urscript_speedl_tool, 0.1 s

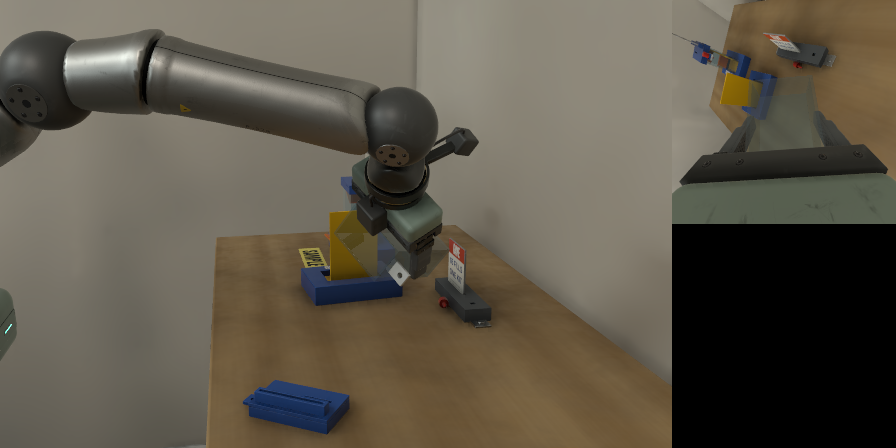R 70 233 828, 5 72 69, 56 55 -61, 84. Camera 371, 0 24 97, 100 1 0

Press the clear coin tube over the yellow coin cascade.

speedl(in_tool([0.040, -0.204, 0.040, 0.05, -0.17, 1.69]), a=5)
rq_move(84)
